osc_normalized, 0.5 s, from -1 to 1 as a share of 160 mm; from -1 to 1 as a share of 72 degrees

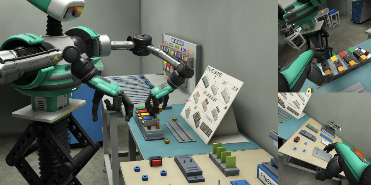R 399 -305 254, 1 -1 -100, 94 35 1, 82, tips 15 -2 124, 24 95 126, 7 95 125, -10 40 66, -21 39 59. L 374 240 124, -18 23 -96, 88 48 -4, 42, tips 14 -17 124, 23 -74 125, 7 -74 126, -11 -42 56, -22 -42 51. Base. Camera 819 -1207 582, -33 91 -25, 94 34 -2

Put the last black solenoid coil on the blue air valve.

[0.000, 0.000, 0.000, 0.000, 0.000, 0.000, -0.72, 0.000, 0.000, 0.000, 0.000, 0.000, 0.000, 0.000, 0.000, 0.000, 0.000, 0.000, 0.000, 0.000, 0.000, 0.000, -0.005, -0.025, -0.134, 0.046, -0.009, 0.001, 0.44, 0.000, 0.000, 0.000, 0.000, 0.000, 0.000, 0.000, 0.000, 0.000, 0.000, 0.000, 0.000, 0.000, 0.000, 0.000, 0.000, 0.000, 0.000]
